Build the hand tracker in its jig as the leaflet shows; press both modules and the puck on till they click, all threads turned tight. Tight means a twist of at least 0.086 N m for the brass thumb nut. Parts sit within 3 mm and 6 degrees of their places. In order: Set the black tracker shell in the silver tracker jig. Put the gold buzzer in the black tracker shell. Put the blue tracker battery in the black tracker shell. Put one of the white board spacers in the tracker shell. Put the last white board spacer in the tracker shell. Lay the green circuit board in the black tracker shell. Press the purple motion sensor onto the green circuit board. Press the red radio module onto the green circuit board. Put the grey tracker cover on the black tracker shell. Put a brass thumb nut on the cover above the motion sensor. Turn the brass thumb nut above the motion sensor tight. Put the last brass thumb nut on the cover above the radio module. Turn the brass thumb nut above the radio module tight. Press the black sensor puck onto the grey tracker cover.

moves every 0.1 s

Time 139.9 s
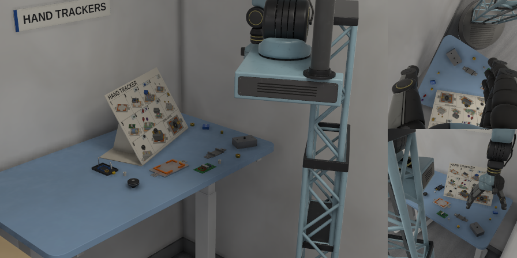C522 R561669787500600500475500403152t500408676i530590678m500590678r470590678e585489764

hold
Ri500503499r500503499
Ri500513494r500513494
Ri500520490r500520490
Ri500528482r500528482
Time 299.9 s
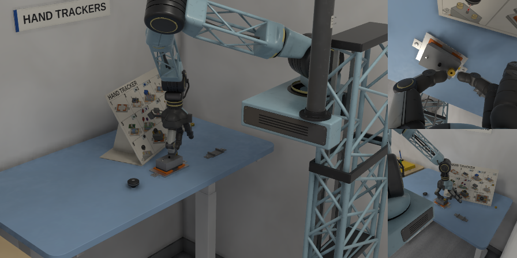C522 R480717737500600500514500599020t500477658i530622659m500521660r470625657e480569652

R500500500500459501500e500500500
R500501500500459501500
R500501500500464500500e500499501
R499502500500473500500
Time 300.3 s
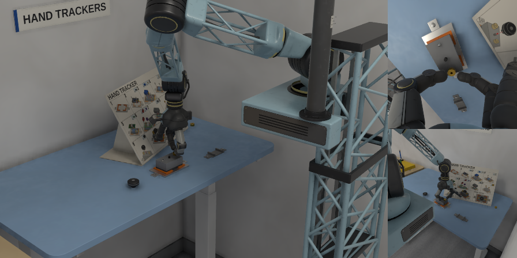C522 R480717737500600500456500590020t500477658i530622659m500521660r470625657e480569653

R500502499500484500500
hold
R500500500500499500500
hold
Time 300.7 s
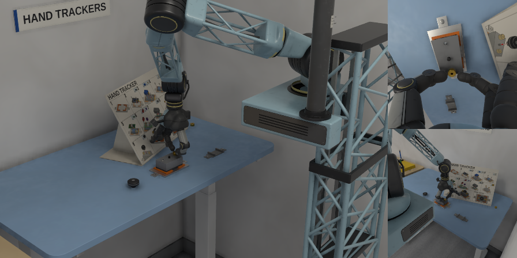C522 R480718737500600500444500583020t500477658i530622659m500521660r470625657e480569653

hold
hold
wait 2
R501500501500501500500t500503500i500503497m500497500
R501500502500503500500t500505500m500495500e499503499
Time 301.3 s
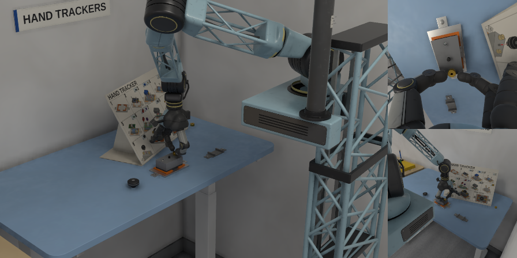C522 R480718737500600500444500583019t500478658i530622659m500520660r470625657e480569653

R501500501500505500500
R500500500500507500500t500504500i500503497m500495500
R500500501500513500500t500499499m500495500
R500501501500521500500m500495500e499502500
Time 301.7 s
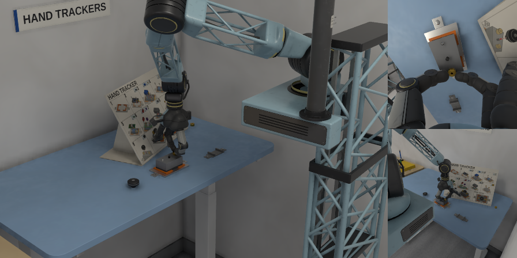C522 R480718737500600500455500589011t500480659i530621660m500515660r470625657e479569653

R500501501500530500500t500505497i500502498m500493496r500498502
R500501500500538500500t500512494i500499501m500486491r500494505e500501499
R501501500500542500500t500516491i500495504m500480486r500493506e500502499
R500501501500542500500i500493506r500492506e499502499
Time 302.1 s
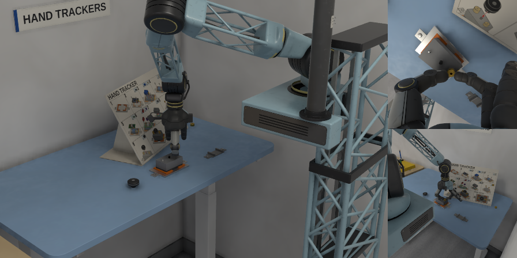C522 R481718737500600500506500600011t500480658i530619662m500514660r470620661e479570653

R500501501500542500500t500517491i500492506m500478486r500492506
R500501501500542500500i500493505r500492506e499503499
R500501501500541500500i500495504r500492505
R500502501501540499500m500478485r500492505e500502499
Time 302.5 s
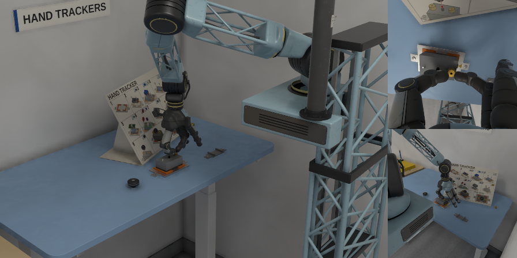C522 R481718737500600500563501578010t500480658i530608670m500514660r470611668e479569653

R500502502500540499500r500492505e499503499
R500502502500541500500r500492505
R500502502501541500500i500499500r500492505e500501500
R500502502501541500500e500502498
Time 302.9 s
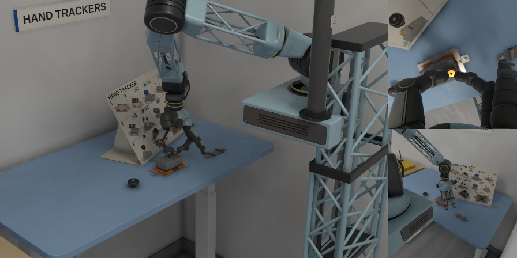C522 R481718736500600500596500529010t500480658i530608670m500514660r470601674e480569653

R500502502500541499500i500497501r500497501e499503499
R499502502500540499500i500494503m500477485
R499502502500540500500i500493504e499503500
R500502502500541500500i500493504r500497501
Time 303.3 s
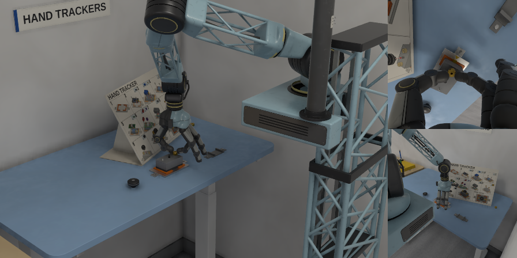C522 R480718736500600500595500469010t500481658i530603673m500515660r470598675e480569652

R500503502500541499500e498504500
R500503502500541499500
R499503502500540500500e498505500
R499503502500540500500
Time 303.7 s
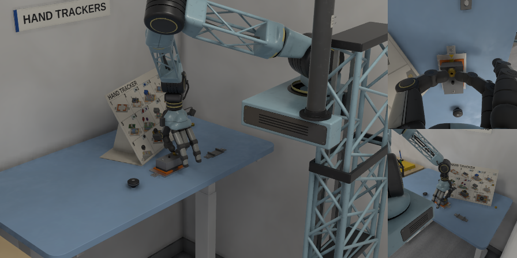C522 R480718736500600500561500421011t500481658i530598675m500515660r470595676e479570652

R499503502500541500500e499503500
R500503502500530500500
R500502502500514500500
hold
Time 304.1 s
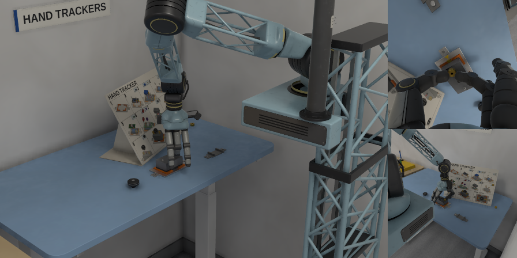C522 R480718736500600500522500403010t500481658i530598675m500515661r470595676e480570652

hold
Rt500514492i500499500
R500502502500498500500t500507497m500488494
R501502502500497500500t500499500i500501500m500499500
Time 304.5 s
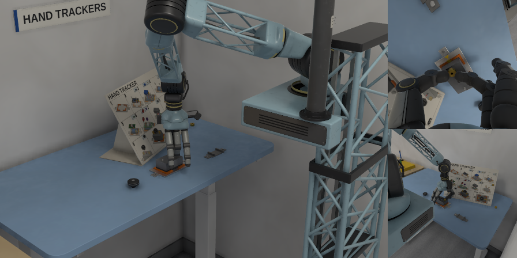C522 R480718736500600500523500403010t500482658i530597675m500515661r470595676e480570652

R501501502500493500500i500501500m500501500
R501500502500487500500
R501499501500476500500t500498500m500501500e500500498
R501498501500465500500t500497500m500501500
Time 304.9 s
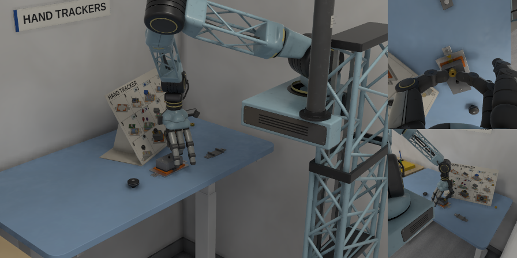C522 R480718736500600500547500412013t500480658i530599675m500517661r470595676e480569652

R501498500500460500500t500495500i500503498m500505500r500504498e500499499
R501499501500459500500t500497500i500514492m500504500r500515492
R501500500500459500500i500520487r500517491e500500499
R501500500500459500500i500519487r500516490
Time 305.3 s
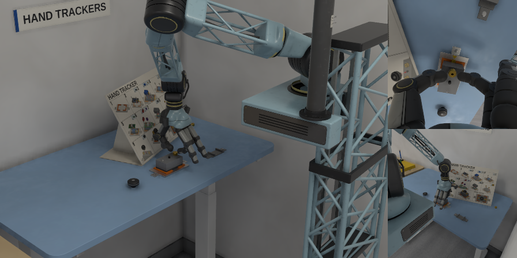C522 R480718737500600500589500455020t500477658i530614666m500521661r470610669e480569653

R501500500500460500500i500511491r500515489e500500500
R501500501500460501500i500509493m500500499r500512490e500500500
R501500501500459501500i500505496r500509493
R500499501500459500500i500505496r500505496e500499501
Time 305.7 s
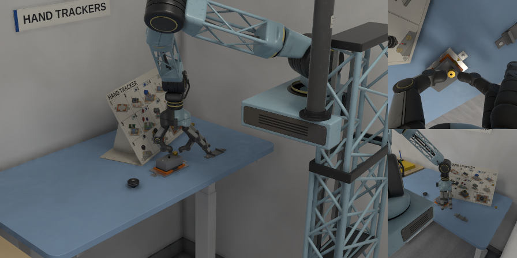C522 R481718737500600500599500514021t500477658i530622659m500521660r470623658e480568653

R500499501500460500500i500503497
R500500500500460500500e500500500
R500500500500460500500i500502498
R500500501500459500500i500504496e500500500
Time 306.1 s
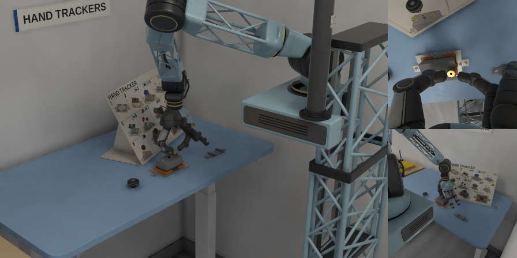C522 R480717737500600500574500567021t500477658i530622660m500521660r470624657e480568653

R500500501500459500500
R500500500500460500500e500500501
R500499500500459500500e500500500
R500500500500458500500e500500501
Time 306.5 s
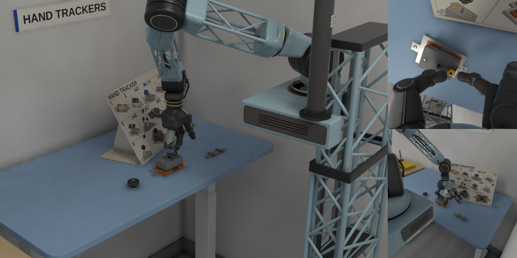C522 R480717737500600500521500598021t500477658i530622659m500521660r470624657e480568654

R500500500500459500500e500500502
R500500500500459501500e500500502
R500500500500459501500
R500501500500464500500e500500502
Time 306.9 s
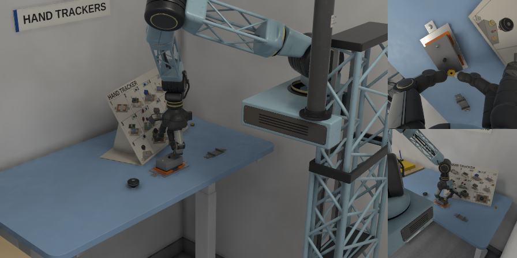C522 R480718737499600500462499592021t500477658i530622659m500521660r470624657e480567654

R500502501500473500500
R501502500500484500500
hold
R500500500500499500500
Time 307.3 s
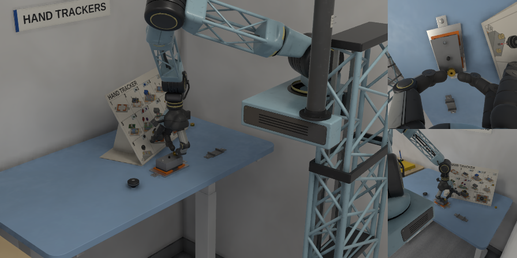C522 R480718737499600500444499583021t500477658i530622659m500521660r470624657e480567655

hold
hold
R501500500500502500500t500504500i500503498m500497500
R501500500500503500500t500505500m500495500
R500500500500504500500t500505500
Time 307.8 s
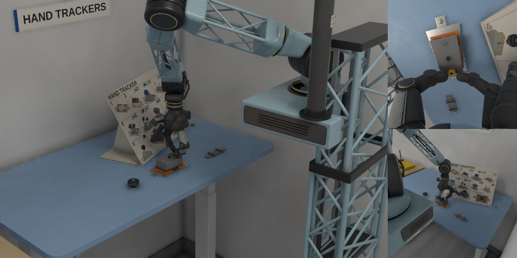C522 R480718737500600500446500584015t500480658i530624658m500518660r470624657e480567655

R500500500500507500500t500504500m500495500e500502498
R500500500500513500500t500499499m500495500
R500501501500521500500m500495500e499503499
R500501501500531500500t500503498i500499501m500496498r500499501
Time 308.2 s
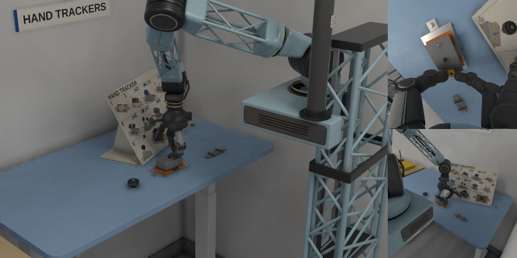C522 R480718737500600500468500595011t500479658i530625657m500514660r470624657e480568654

R500501501500538500500t500509495i500494505m500489493r500495504e499503500
R500501500500541500500t500515492i500493506m500482487r500493506e499504499
R500501500500542500500t500516491i500492506m500480486r500493506
R500501501500542500500t500517491i500492506m500478486r500492506e500501500
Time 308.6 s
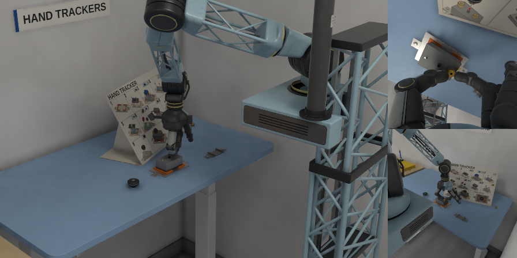C522 R481718737500600500528500596011t500480658i530617663m500514660r470618663e479568654

R500501501500542500500i500492506r500492506e500502499
R500501501500541500500i500492505r500492506e499503498
R500501501500541500500i500492505r500492505
R499502501500541500500i500492505r500492505e499502499
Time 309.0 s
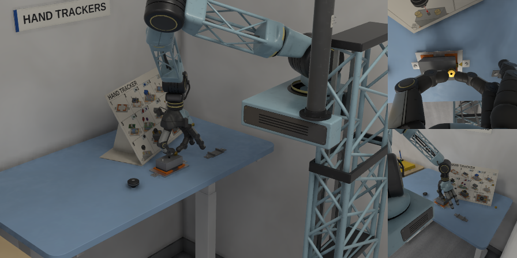C522 R481718736499600500579501562011t500480658i530608669m500514660r470608670e480568654

R499502502500541499500i500492505r500495503
R499502502501540499500i500492505r500494503e499504498
R499502502501540500500i500492504m500477485e500502498
R500502502500541500500e499503499
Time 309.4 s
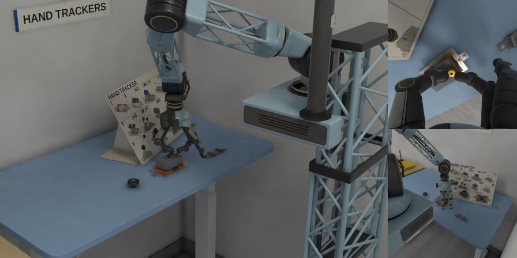C522 R481718736500600500600500507011t500480658i530598675m500514660r470601674e480568653

R499502502500541500500r500496502
R499502502500540499500i500497501r500496502e499503499
R499502502500540499500
R499502502500541500500e499502499
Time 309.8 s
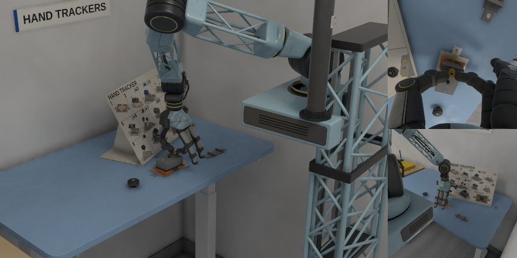C522 R480718736500600500586500449011t500481658i530595676m500515660r470597675e480569653

R499502502500541500500r500497501
R499503501500541500500e498505499
R499503501500540500500
R499502501500540499500e499503499
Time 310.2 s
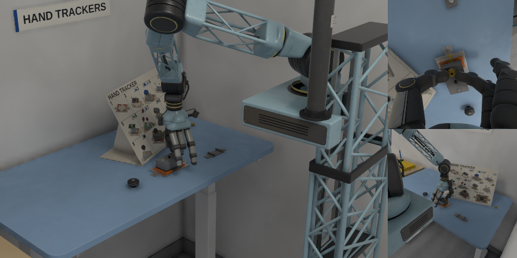C522 R480718736500600500541500409011t500481658i530594676m500515660r470594676e480569653

R499502502500530499500
R500502502500514500500
hold
hold
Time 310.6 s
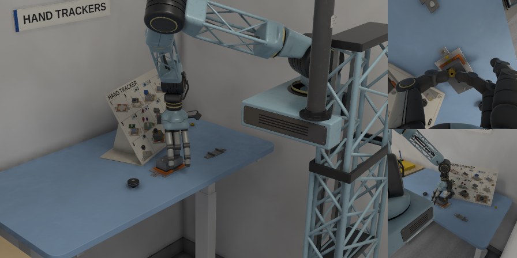C522 R480718736500600500522500402011t500481658i530594676m500515660r470594676e480569653

R500502501500498500500t500510494m500482489
R500502501500497500500t500503499m500494498
R500500501500493500500t500499500m500500501
R500499501500487500500m500501500
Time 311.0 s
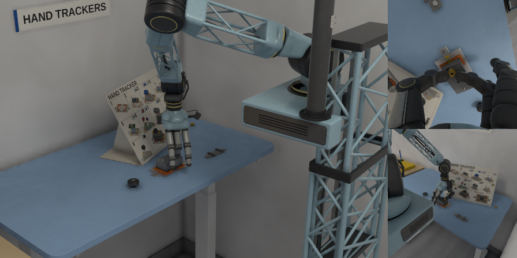C522 R480718736500600500528500404011t500481658i530594676m500515661r470594676e480569653

R500499502500476500500t500498500e500500499
R501499501500465500500m500501500
R501499500500460500500t500496500m500503499e500499499
R501499501500459501500t500496500i500504498m500504499r500504498
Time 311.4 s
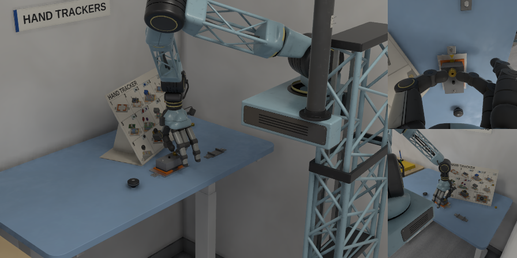C522 R480718736500600500571500430016t500479658i530594676m500518661r470594676e480568653

R501500501500459501500t500497500i500515492r500516491e500499500
R501500500500459500500t500499500i500517491m500502500r500517491
R501499500500459500500i500516490r500516490e500500499
R501499501500460500500i500515490r500515490
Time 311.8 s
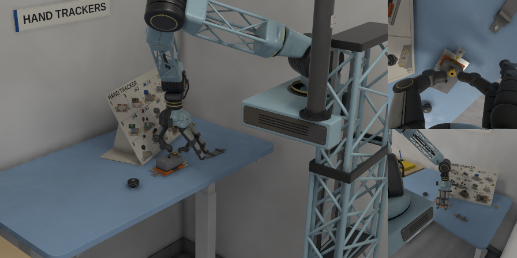C522 R480718737500600500599500484021t500477658i530612667m500521660r470612667e480568654

R501500501500460500500i500513491r500513490e500500501
R500500501500460500500i500510492r500510492
R500500501500459501500e500499501
R500500501500459501500i500503497r500504496
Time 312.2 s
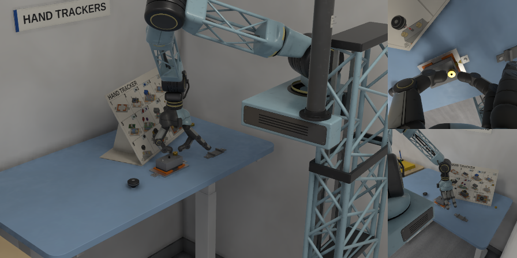C522 R480718737500600500590500543021t500477658i530620661m500521660r470621660e480567654

R501500500500460500500e500499501
R500499500500460500500
R500500500500460500500i500505496r500503497e500500500
R500500501500459500500
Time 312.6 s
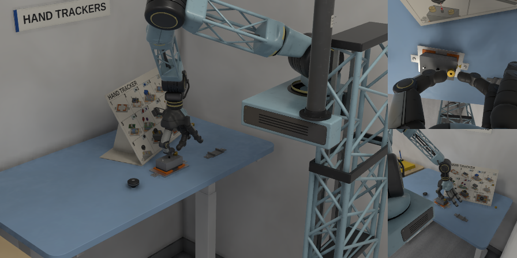C522 R480718737500600500550500586021t500477658i530623658m500521660r470621660e480566655

R500500500500459500500i500503497e500500501
R500499500500459500500r500503497
R500500500500458500500e500499501
R500500500500459500500e500500501
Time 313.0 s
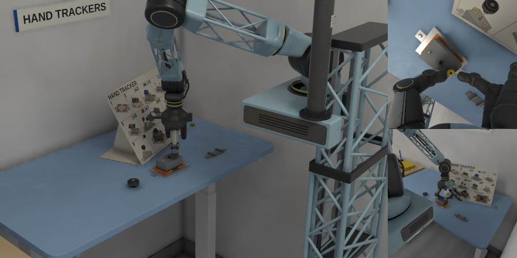C522 R480718737500600500491500600021t500477658i530625656m500521660r470620661e480566656

R500501500500459500500r500503497e500500501
R500501499500464500500
R500501500499473500500r500503497e499502502
R500501500499484500500r500503497
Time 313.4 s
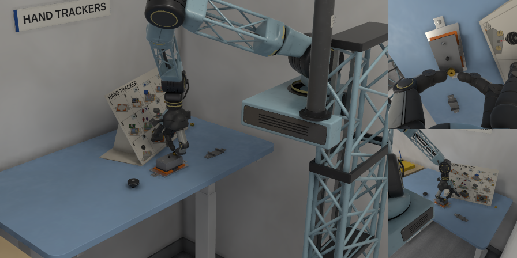C522 R480718737500600500446500584021t500477658i530625656m500521660r470618663e480566656

R500501500500493500500r500506494
hold
R500500500
hold
R500500500500501500500t500504500m500496500
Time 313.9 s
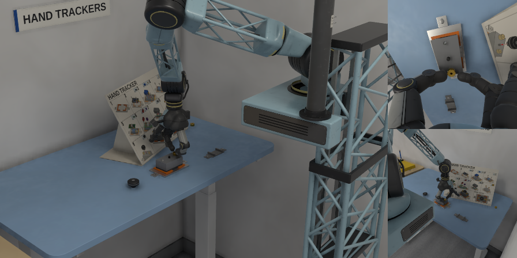C522 R480718737500600500444500583021t500477658i530625656m500521660r470619662e480566656

R500501500500503500500t500505500m500495500
R500501500500504500500t500505500m500495500
R500501501500505500500t500504500m500495500
R500500501500509500500t500499500m500495500
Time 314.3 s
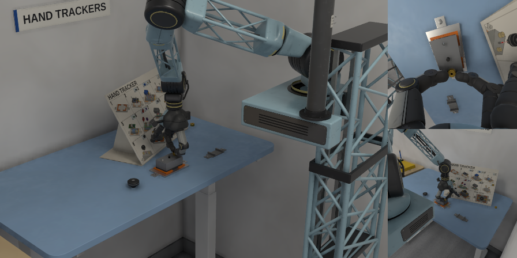C522 R480718737500600500448500585012t500480658i530625656m500516660r470619662e480566656

R500500501500517500500m500498500
R500501501500526500500t500505496i500497503m500492495r500504496e499503499
R500501500500535500500i500493506m500493496r500502499
R500501500501540500500t500505497m500496497r500501499e500503498
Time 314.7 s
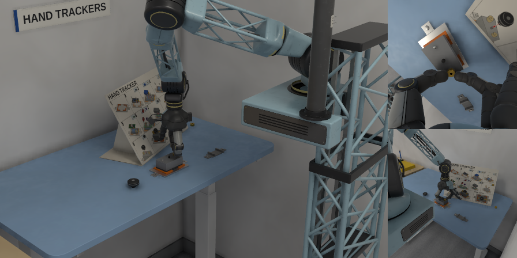C522 R480719737500600500482500598011t500479658i530623659m500514660r470618663e480567656

R500501501500542500500m500495497r500501499e499504498
R500501501500542500500i500495504m500494497r500499501
R500502501500542500500t500506497i500494504m500493496r500496503e499502499
R500502501500542500500
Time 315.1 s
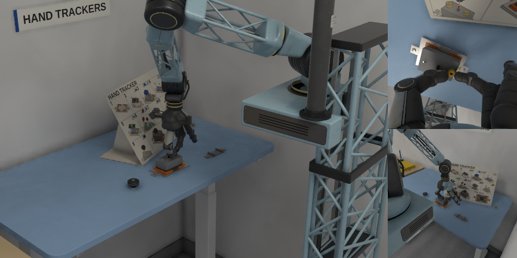C522 R480719737500600500543500590011t500479658i530616664m500514660r470618662e480567656

R500502501500541500500t500507497i500496503m500492496r500498501e499503498
R500502501500540500500i500497502m500491496r500497502
R500502501500540499500i500497502m500490495r500496503e499503498
R500502501500541499500t500508497i500496502r500494504
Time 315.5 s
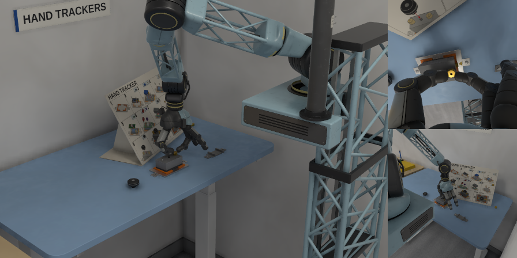C522 R480719737500600500587500550011t500480658i530611667m500514659r470614666e480567655

R500502501500541499500t500508496i500497502m500489494e499503498
R500502501500541500500
R500502501500540500500t500509495i500498502m500487493r500496502e499503498
R500502502500540500500
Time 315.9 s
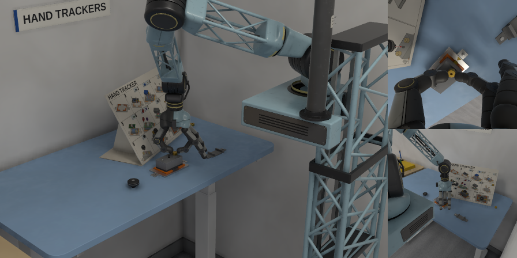C522 R480719736500600500600500491011t500480658i530608669m500515659r470609669e480567655

R499502501500541499500t500510495i500497502m500486492r500496502e499504499
R499502502500541499500
R499502502500541500500t500510495i500498501m500484491r500497502e499502499
R499502502500541500500t500510495i500497501m500482491r500497502
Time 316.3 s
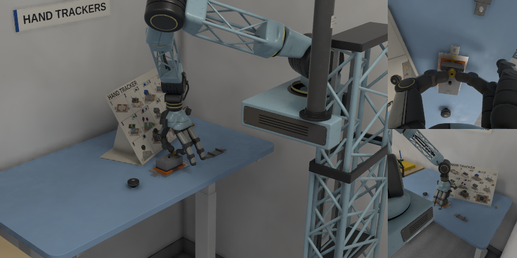C522 R480719736500600500577500436012t500481657i530606671m500516659r470605671e480568654

R499502502500540500500e498504499
R499502502500540500500t500511494i500496502m500481489r500497502
R499502502500537500500e499502499
R499502502500523500500t500512493i500496502m500479488r500497502
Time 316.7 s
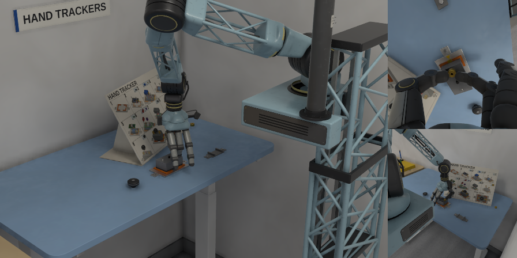C522 R480719736500600500529500404011t500481657i530602673m500516660r470602673e480568654

hold
Rt500513493i500497502m500478487r500497501
hold
Rt500509495i500498501m500483491
R500501501500498500500t500503499i500500499m500495498r500501500
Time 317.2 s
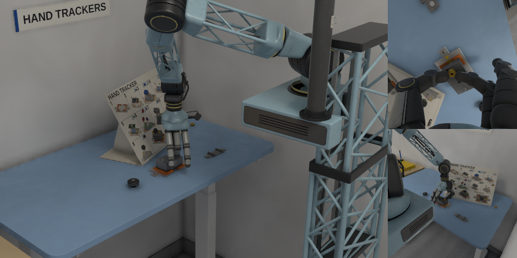C522 R480719736500600500522500402011t500481658i530598675m500516660r470598675e480569654

R500501501500496500500t500499500i500501499m500500501r500502500
R500500502500493500500m500501500
R500499502500487500500t500498500m500501500
R500498501500475500500t500498500m500501500e500499500
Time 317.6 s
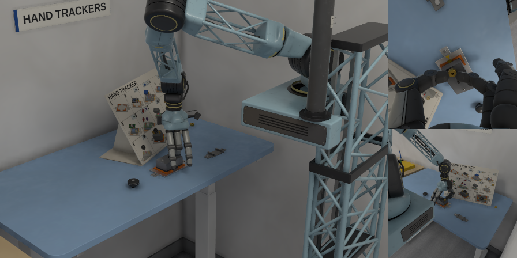C522 R480719736500600500532500405014t500480657i530599674m500517660r470600675e480568654

R501498501500464500500t500496500m500503500
R502499501500459500500t500497500e500499500
R501499501500459500500t500498500i500511494r500510494
R501500500500460500500i500518489r500514491e500499500
